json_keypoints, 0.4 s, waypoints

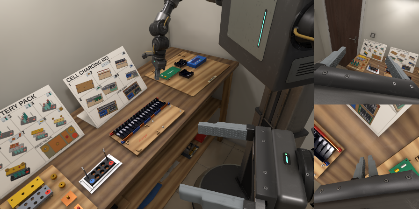R 357 -484 98, 21 3 -98, 12 -99 -1, 10. L 433 399 505, 85 -52 -7, -52 -85 -5, 110. Base. Camera 504 573 759, -9 -77 -63, -97 20 -10
{"right": {"points": [331.2, -488.2, 215.2, 355.0, -469.2, 98.1, 358.5, -499.0, 97.8]}, "left": {"points": [330.5, 461.4, 513.3, 398.6, 343.7, 501.5, 466.7, 454.2, 508.3]}, "base": [0.0, 0.0, 0.000]}

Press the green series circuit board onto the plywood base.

{"right": {"points": [251.5, -624.0, 209.8, 247.3, -607.2, 90.2, 262.5, -633.1, 89.7]}, "left": {"points": [330.7, 461.6, 513.3, 398.9, 343.9, 501.5, 466.9, 454.5, 508.3]}}
